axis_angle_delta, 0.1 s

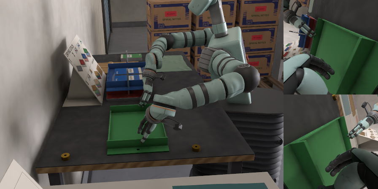R 412 309 869, 43 16 -89, -34 94 0, 29, tips 13 19 104, 18 60 105, 4 62 105. L 328 589 871, 43 16 -89, -34 94 0, 45, tips 13 -10 105, 18 -68 105, 4 -68 105. Base. Camera 44 1509 1444, 27 -88 -39, -96 -28 -3

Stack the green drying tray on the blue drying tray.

right position: 0.3 0.1 -0.5; gripper: 2.9; thumb: 0.0 0.0 0.0; index: 0.0 0.0 0.0; middle: 0.0 -0.1 0.0
left position: 0.0 0.0 -0.6; gripper: 3.8; thumb: 0.0 -0.4 0.0; index: 0.0 0.4 0.0; middle: 0.0 0.3 0.0
base: 0.0 0.0 0.0
